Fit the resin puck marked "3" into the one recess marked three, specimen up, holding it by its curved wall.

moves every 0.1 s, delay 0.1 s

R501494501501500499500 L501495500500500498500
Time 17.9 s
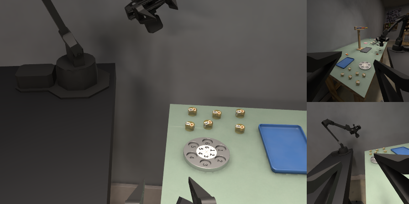C533 R502593343494508599600497506066 L508577473544510411413531461066

L506501496502499501500
L514511490506498505500
L520521482510497510500
L524528477512497512500
L526531474514496513500
L526534472515495513500
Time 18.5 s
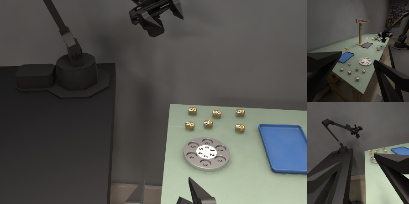C533 R502594343494509599600497506066 L513585468545523414411524461066

L527535473515495514500
L527536475515495514500
L528536477515494514500
L527537476515494513500
L526537475514495512500
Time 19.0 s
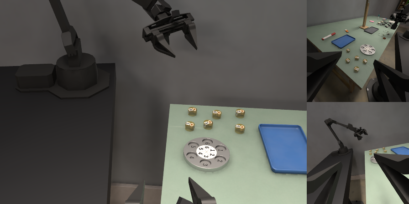C533 R502594343494509599600497506066 L522602458542550424410512458066

L524535477513496511500
L522530480511496510500
L520524483510497508500
L516515487508498505500
L512505491505499502500
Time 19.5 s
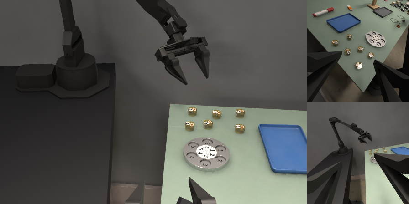C533 R502594343494509599600497506066 L529617451536569437412503453066

hold
hold
L506494496500501498480
L508497490501505499500
L510502484502511499500
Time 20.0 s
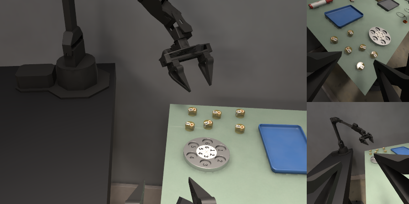C533 R502594343494509599600497506066 L530619450534572439412502453046

L511507476503515500500
L511511473504518500500
L510513472504519500500
L509514473504519499500
L508513477503516499500
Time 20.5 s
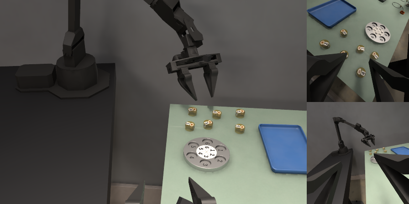C533 R502594343494509599600497506066 L533626442520576438404501471046

L508510480502512499500
L506504486501508498500
hold
L505494494
hold
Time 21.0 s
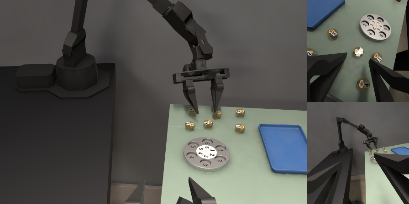C533 R502594343494509599600497506066 L534631437511578438401501483046

hold
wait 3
L505496491
L506500487499500497500
L507503484
L508503482
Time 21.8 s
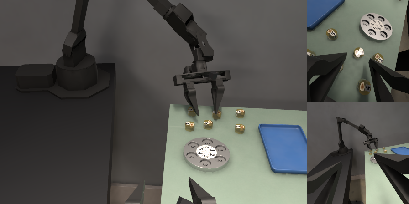C533 R502594343494509599600497506066 L534633436511578439401501483046

L508502484
L507501486
L506498489
hold
hold
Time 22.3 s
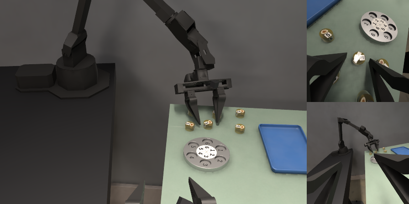C533 R502594343494509599600497506066 L535636432511578439401501483046

hold
L505492495499501497460
L505492495499501497460
L505492495499501497460
L505492495499501497490
L505492495499501498490
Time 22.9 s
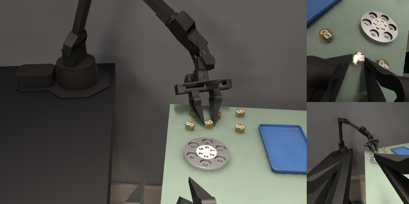C533 R502594343494509599600497506066 L535636432512578439401502483024

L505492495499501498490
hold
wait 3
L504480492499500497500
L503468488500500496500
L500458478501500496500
